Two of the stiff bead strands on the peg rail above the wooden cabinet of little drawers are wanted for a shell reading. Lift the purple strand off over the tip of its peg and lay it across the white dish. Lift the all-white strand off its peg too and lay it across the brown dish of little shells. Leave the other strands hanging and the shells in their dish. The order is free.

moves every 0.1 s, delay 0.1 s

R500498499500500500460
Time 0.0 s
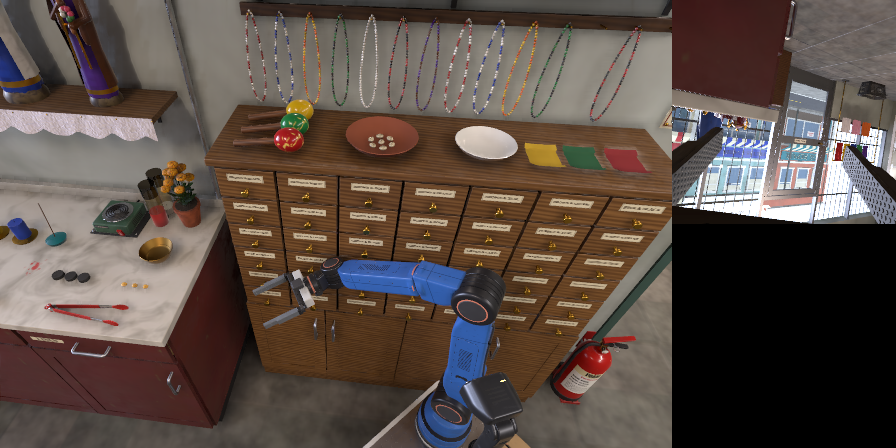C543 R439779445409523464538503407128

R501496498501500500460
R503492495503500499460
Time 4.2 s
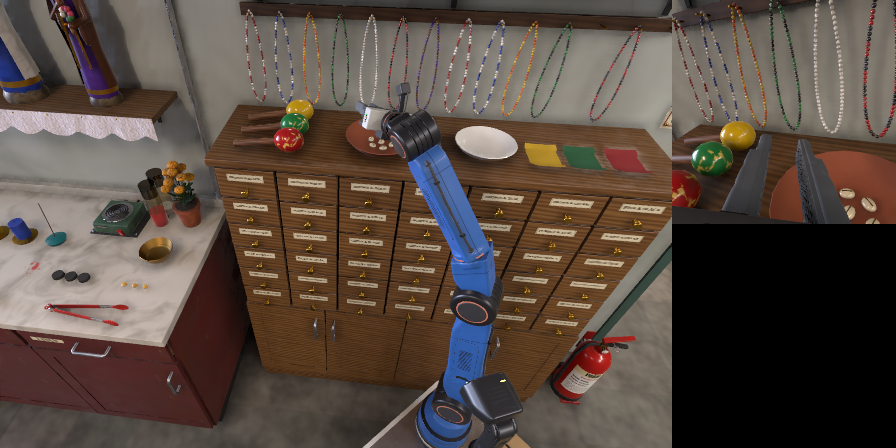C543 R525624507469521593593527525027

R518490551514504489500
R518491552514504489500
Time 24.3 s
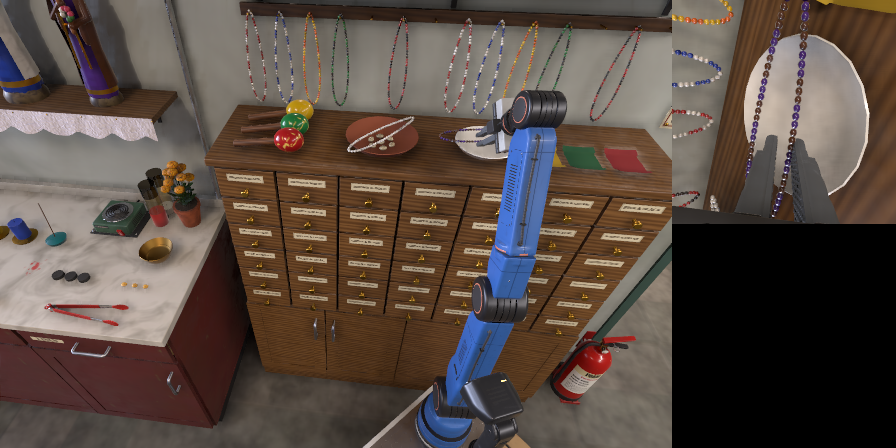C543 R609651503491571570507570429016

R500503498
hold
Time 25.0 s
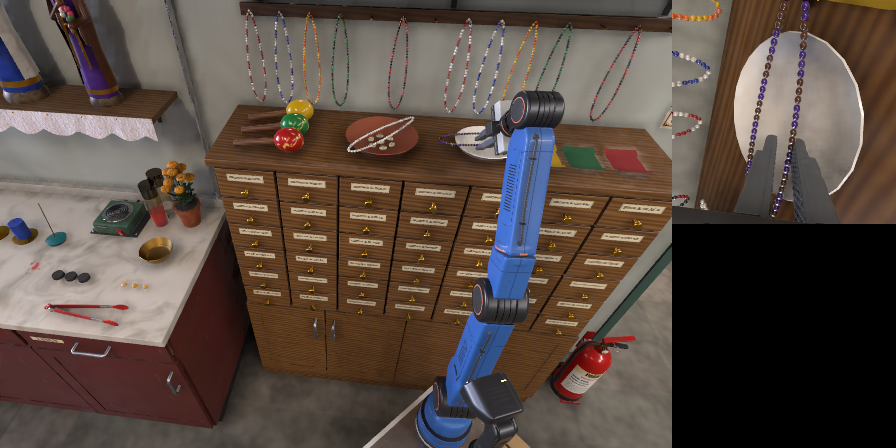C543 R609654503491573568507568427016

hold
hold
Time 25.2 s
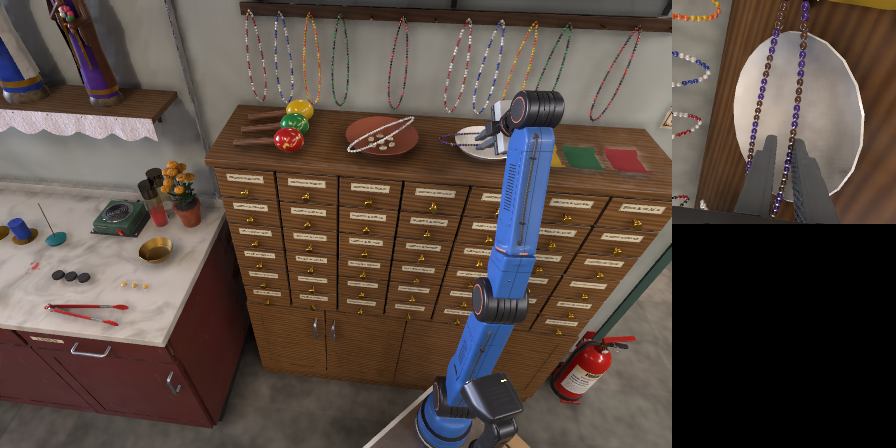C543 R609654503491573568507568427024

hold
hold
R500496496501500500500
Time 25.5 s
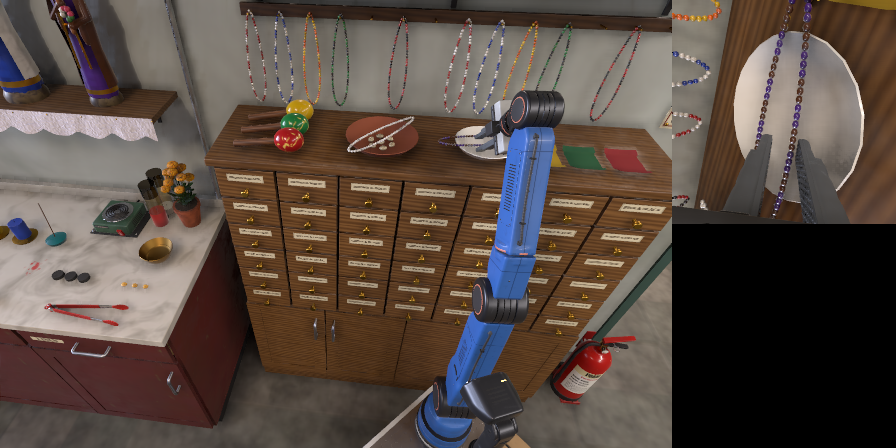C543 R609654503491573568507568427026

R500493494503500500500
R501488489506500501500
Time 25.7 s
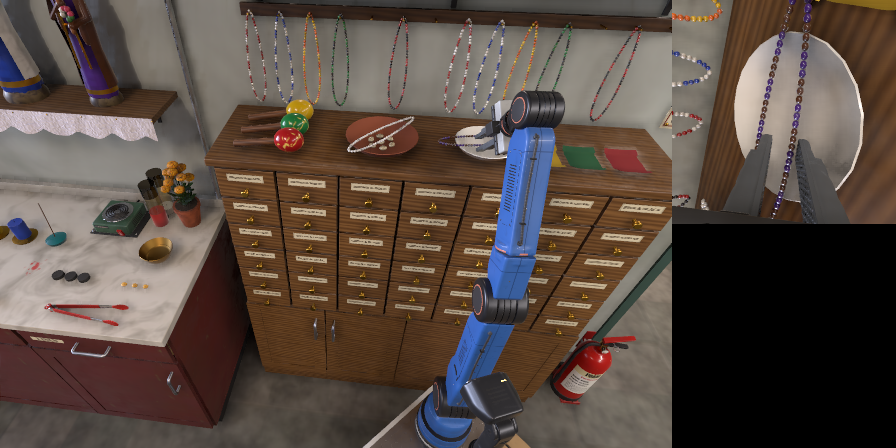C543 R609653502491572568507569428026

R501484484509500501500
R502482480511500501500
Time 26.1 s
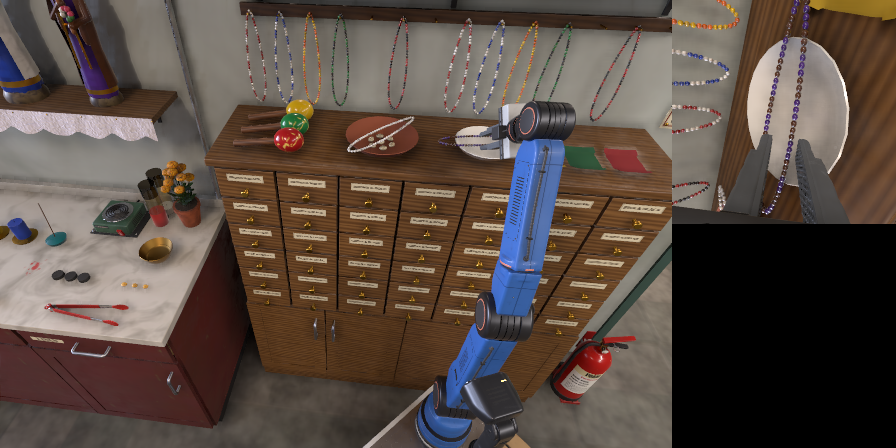C543 R610647496490563577505578438026

R501478470514500502500
R500481473512500501500
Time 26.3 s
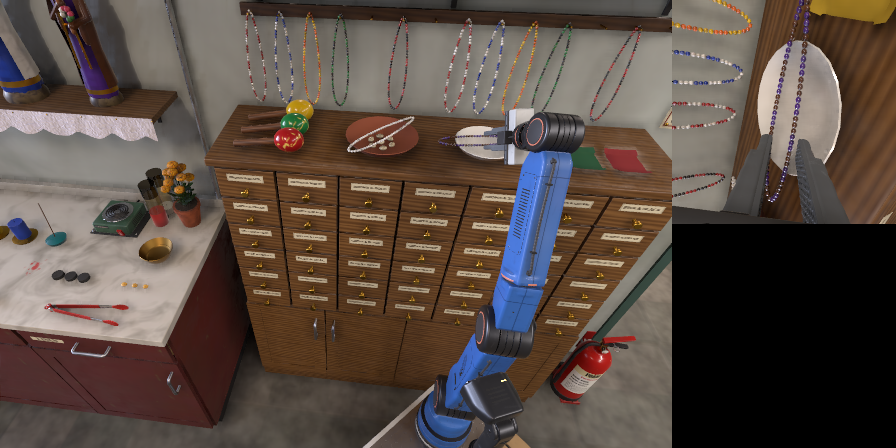C543 R610643490489554583504584446026

R500488483508501500500
R500491486505501500500
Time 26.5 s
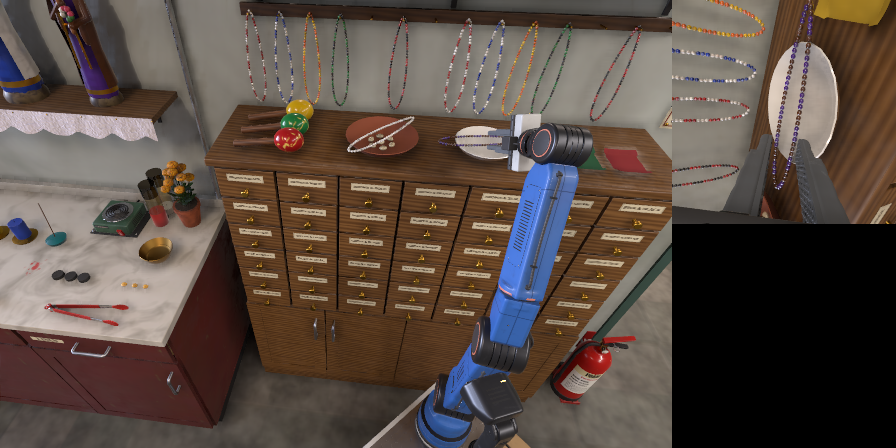C543 R610640486488547587503588453026

R501491487504500501500
R501492488504500501500
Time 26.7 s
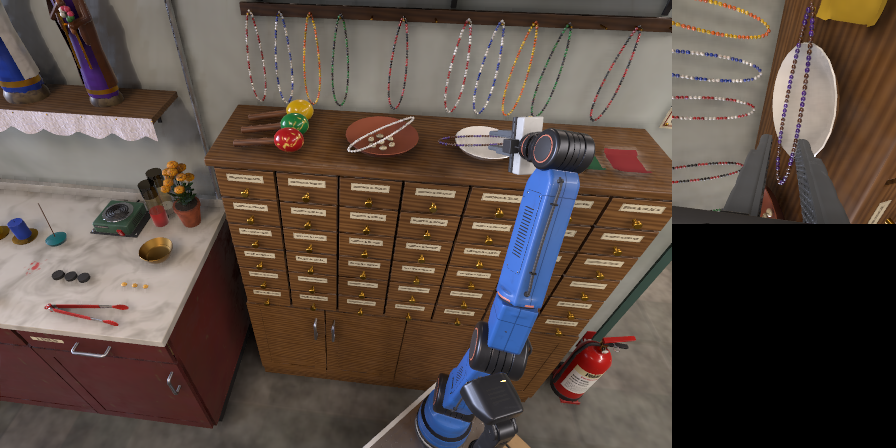C543 R610638483489545589503589455026

R501492487504500501500
R500492487504500500500
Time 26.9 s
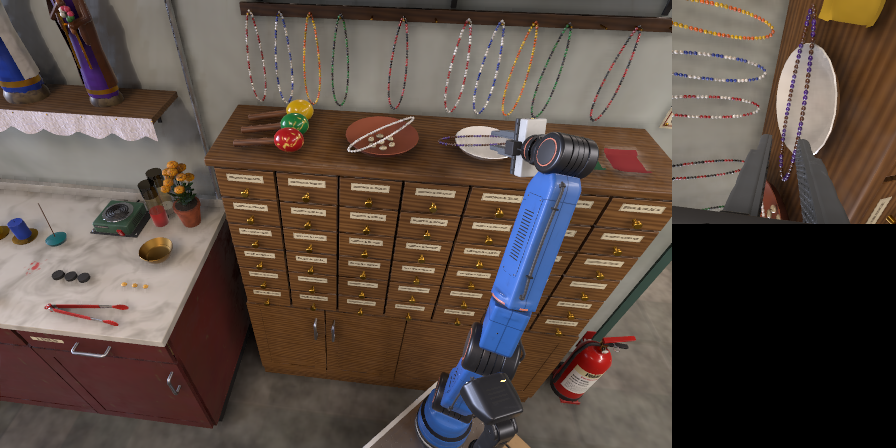C543 R610637481488542590502591458026

R501492489504500500500
R501494491503500500500
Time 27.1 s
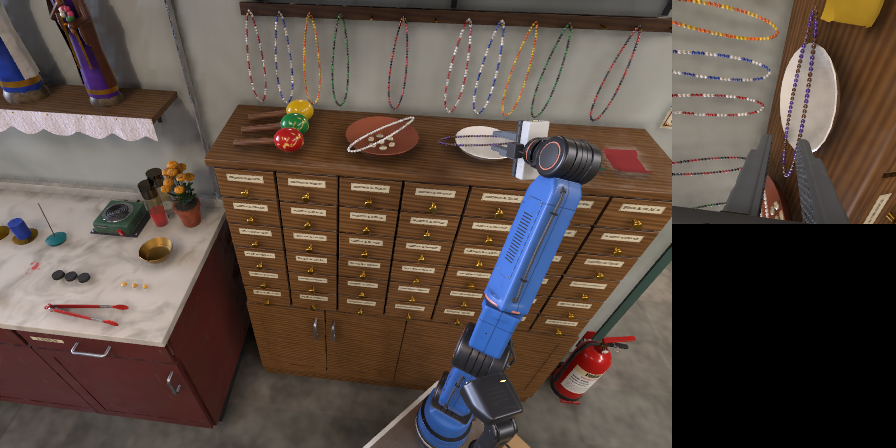C543 R610635478488539591502592461026

R501496494
R500496495501500501500
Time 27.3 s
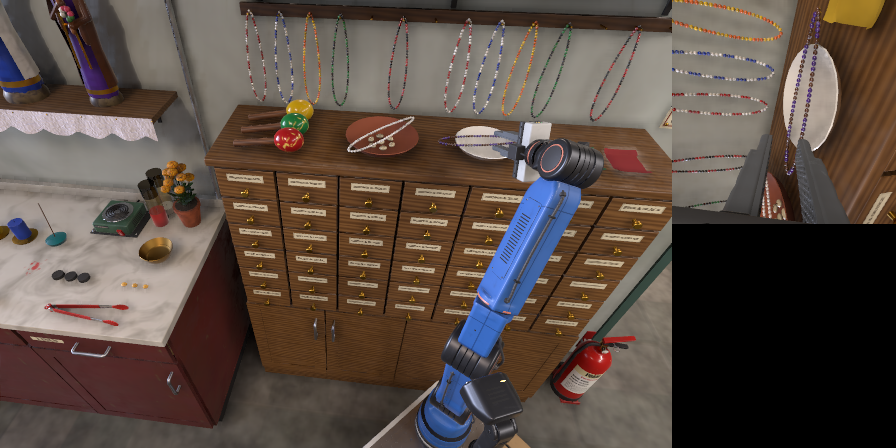C543 R610635477488537592502593463026

R501496496502500501500
R501496495
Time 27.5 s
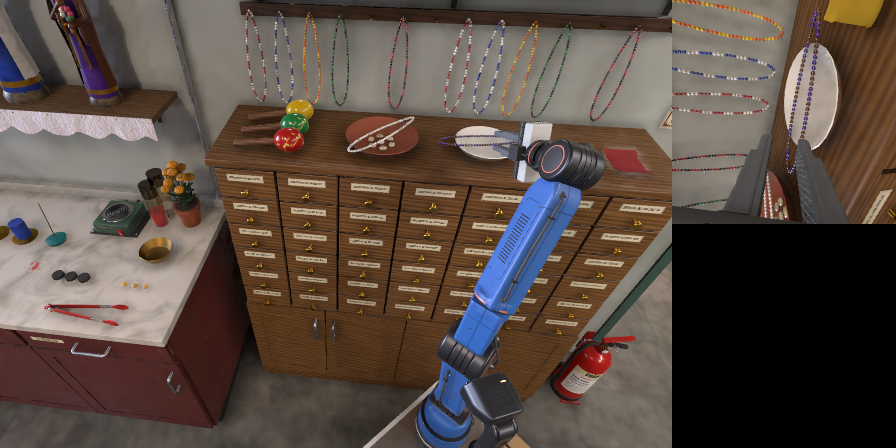C543 R610634476487537592502593463026

R501497494
R501497495501500500500
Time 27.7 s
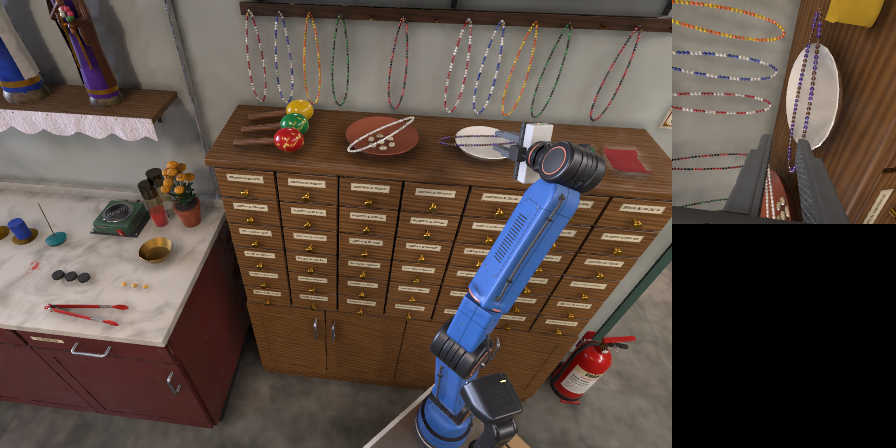C543 R610634475488536593502593464026

R500496495
R500496495501500500500
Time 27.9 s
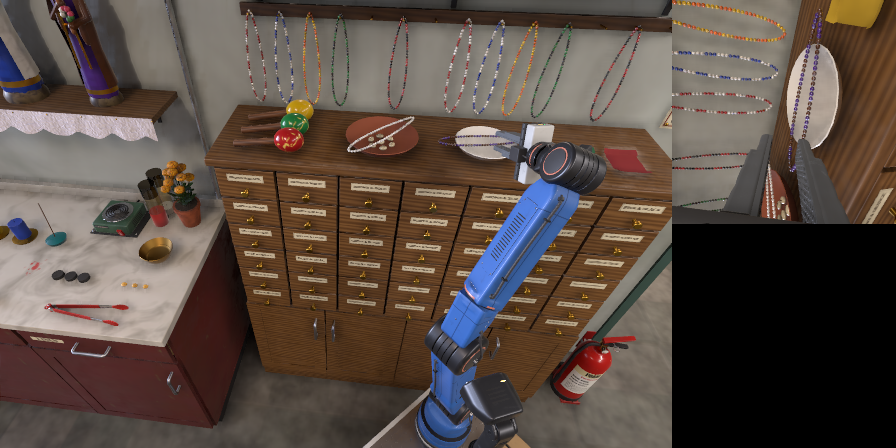C543 R610633475488535593502594465026

R501496495502500500500
R501497495
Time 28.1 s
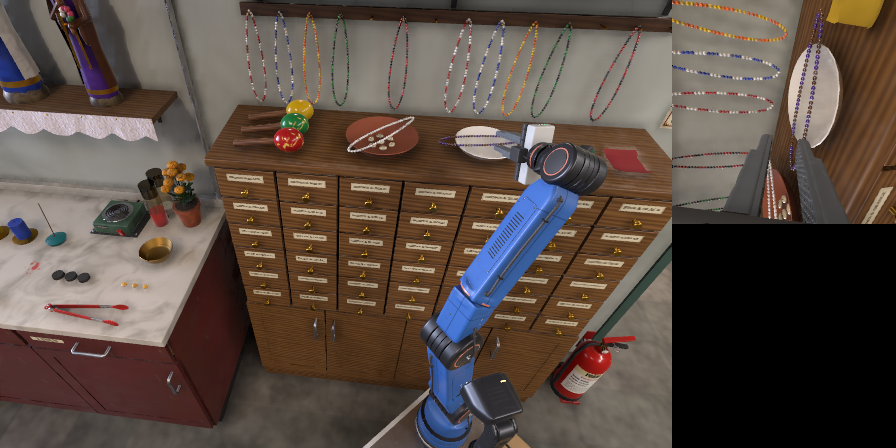C543 R610633474488534593502594466026

R500496495501500501500
R500496495501500501500
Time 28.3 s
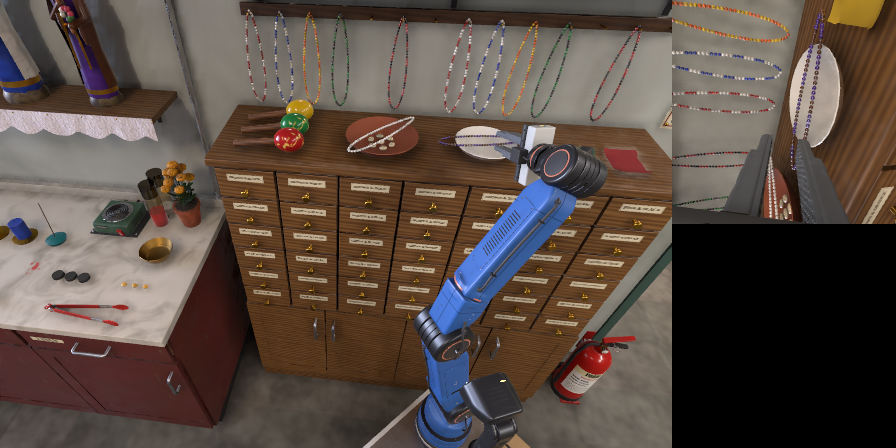C543 R610632473488533594501594467026

R501496495502500500500
R500496495
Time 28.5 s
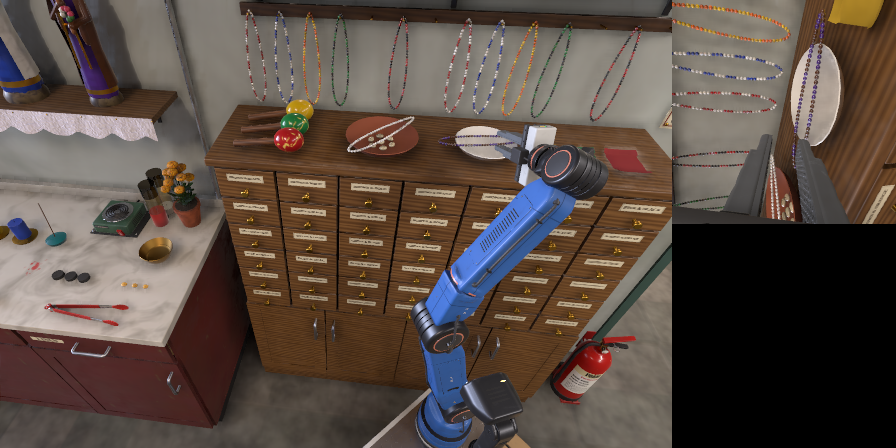C543 R610632472488532594501595468026

R501496495501500501500
R501496495501500501500
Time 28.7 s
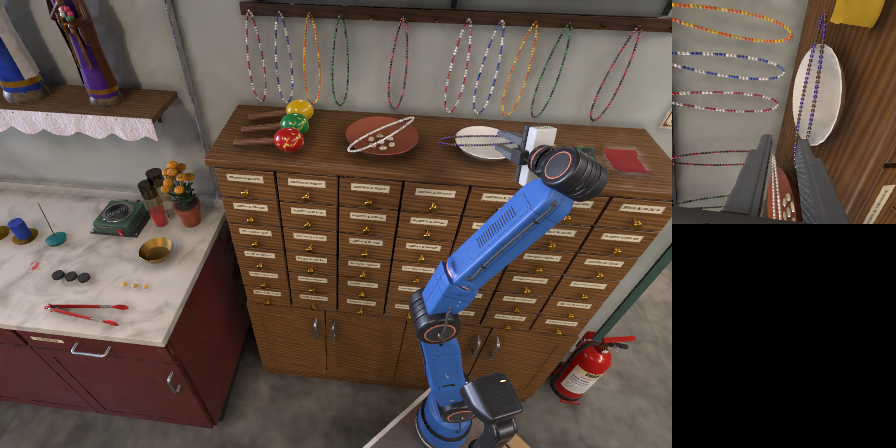C543 R610631472488531594501595469026

R501496495
R500497495501499500500
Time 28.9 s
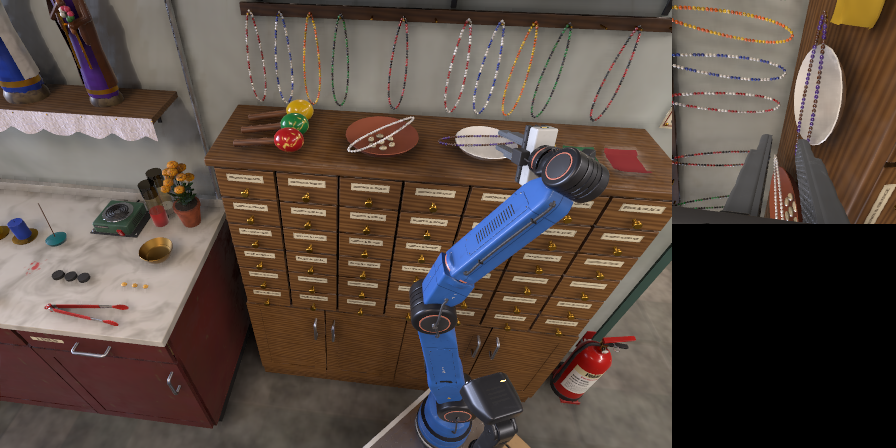C543 R610630471488530595501595469026

hold
hold
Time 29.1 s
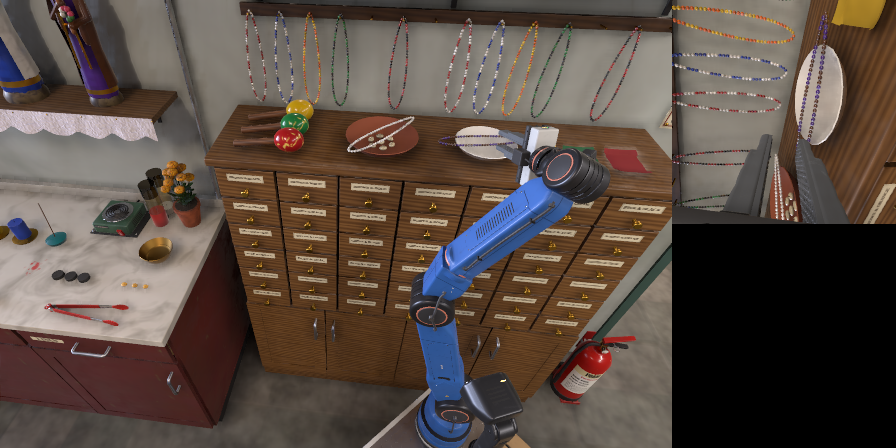C543 R610630470488530595501595470026

hold
hold
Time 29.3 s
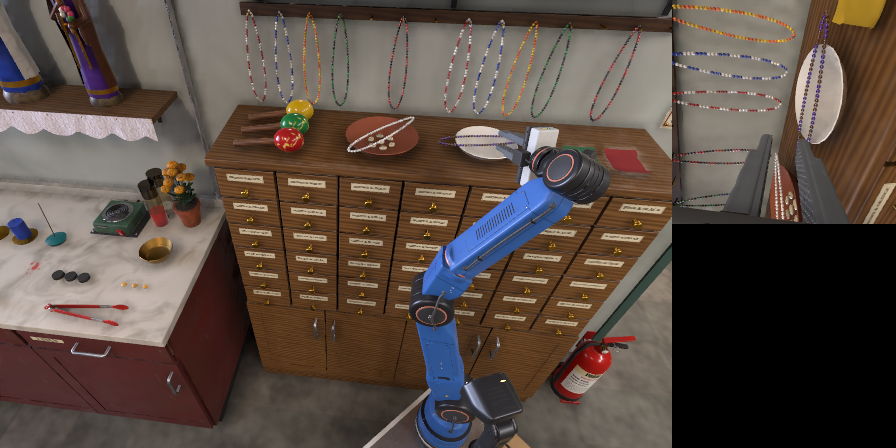C543 R610630470487530595501595470026

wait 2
R501499498
hold
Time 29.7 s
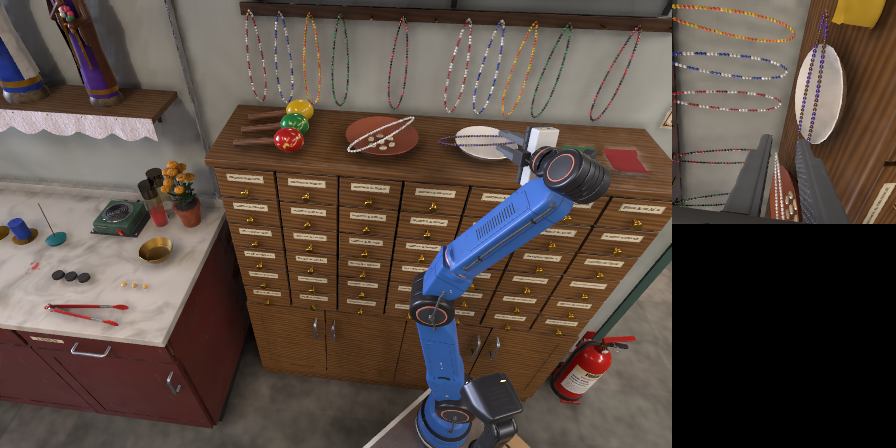C543 R610630470487530595501595470026

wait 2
R501498498
hold
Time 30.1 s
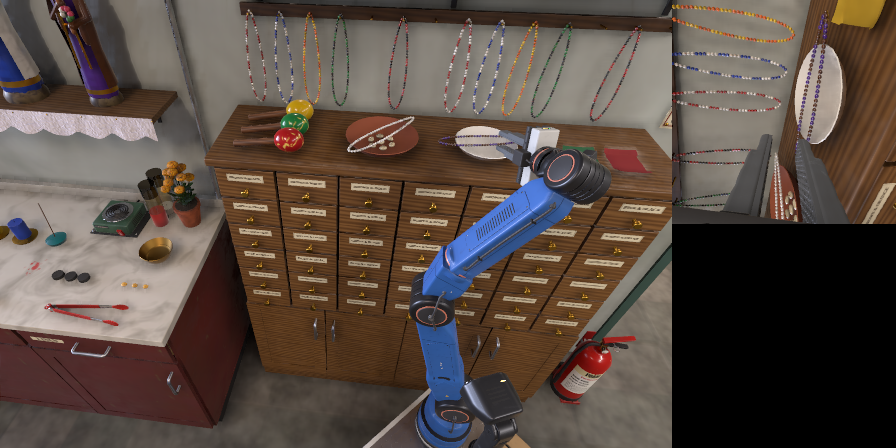C543 R610630470487530595501595470026

hold
hold
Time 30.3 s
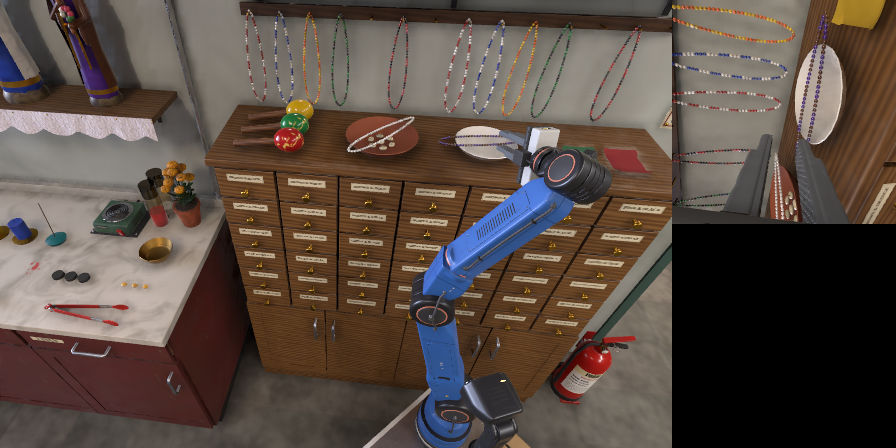C543 R610630470487530595501595470026

hold
hold
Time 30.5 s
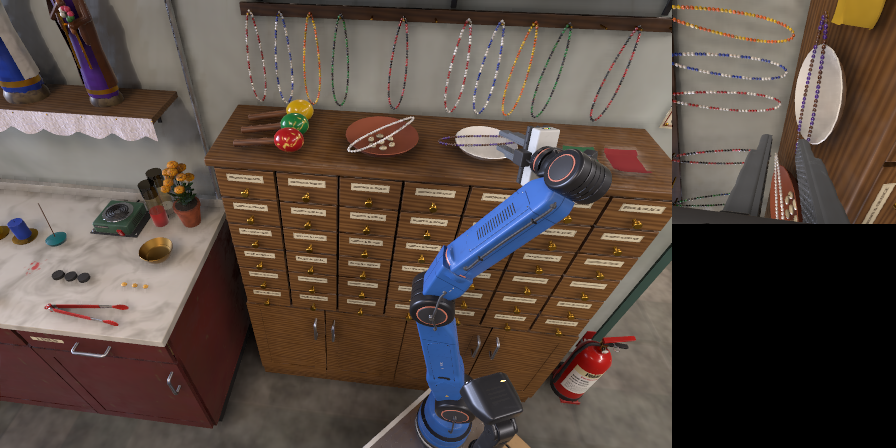C543 R610630470487530595501595470026

hold
hold
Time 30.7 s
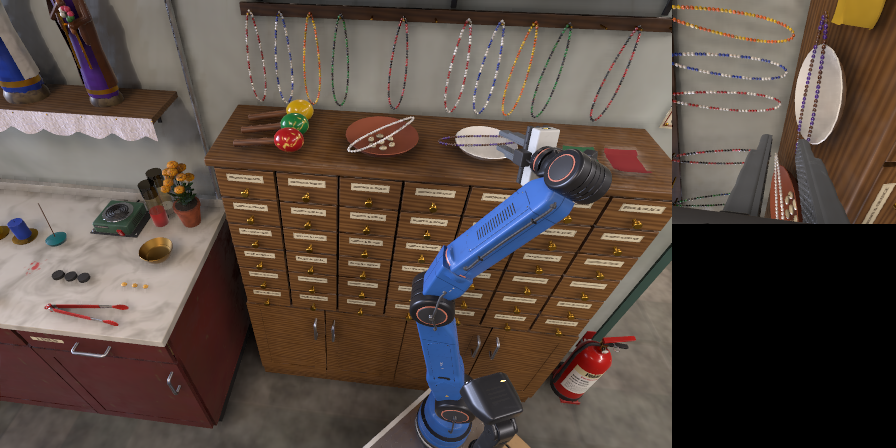C543 R610630470487530595501595470026

hold
hold
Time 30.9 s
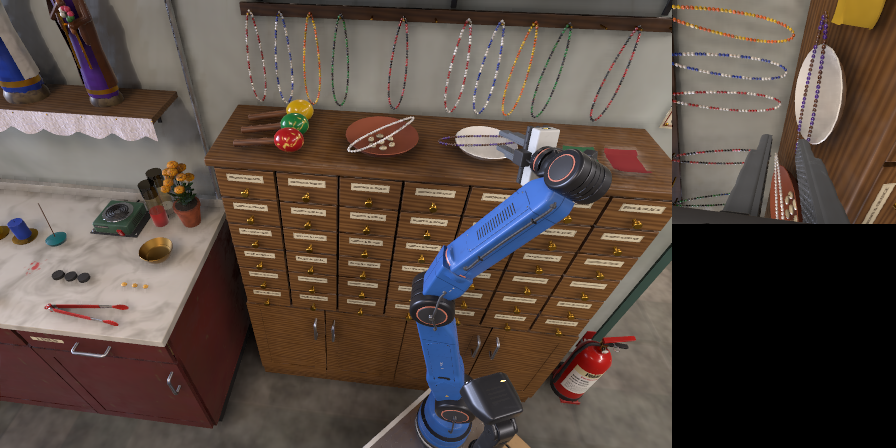C543 R610630470487530595501595470026

done
